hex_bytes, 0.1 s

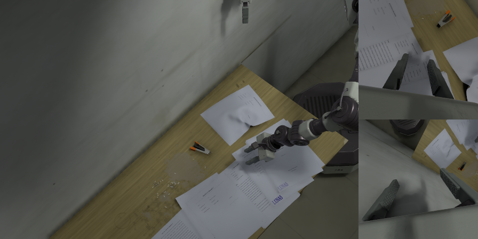R 96 1447 1319, 0 100 0, -1 0 -100, 104. L 77 1852 858, -67 74 -3, -3 1 100, 46. Camera 2660, -10 86 50, 99 11 0

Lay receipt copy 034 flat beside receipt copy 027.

80080080080080080000082172782189680175D86F
